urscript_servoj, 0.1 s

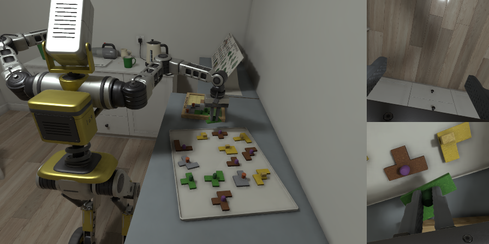R joints 97 8 90 107 84 87 59, 240 -554 84, 0 0 -100, -11 99 0, 14. L joints 116 48 -102 91 -73 97 -138, 469 254 195, 0 0 -100, 0 100 0, 110. Torso joints 368. Base. Camera -693 -462 644, 84 5 -54, 9 -99 4
servoj([1.6873, 0.1371, 1.5753, 1.8598, 1.4650, 1.5156, 1.0356]) # right
rq_move(222) # right
servoj([2.0192, 0.8369, -1.7775, 1.5820, -1.2730, 1.6975, -2.4079]) # left
rq_move(0) # left
set_torso([0.368])
set_base([0.000, 0.000, 0.0000])

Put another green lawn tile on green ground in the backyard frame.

servoj([1.6692, 0.1121, 1.5821, 1.6867, 1.4744, 1.5352, 1.4160]) # right
rq_move(254) # right
set_base([0.000, 0.000, -0.0002])
